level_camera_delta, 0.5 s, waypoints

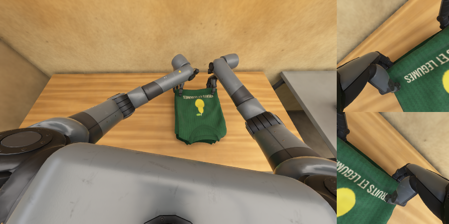R 285 599 478, 3 87 -50, -5 50 87, 38, tips 17 19 124, 26 74 124, 6 74 124, -15 74 121. L 75 600 466, 2 86 -51, 6 -51 -86, 38, tips 17 -19 123, 26 -74 124, 6 -74 125, -15 -74 121. Base. Head 9 62. Camera 691, 0 88 47, 100 0 0

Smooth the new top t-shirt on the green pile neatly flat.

R499497513504500501499t500500500i500500500m500501500r500500500 L500497513504500500499t500500500i500500500m500499500r500499500
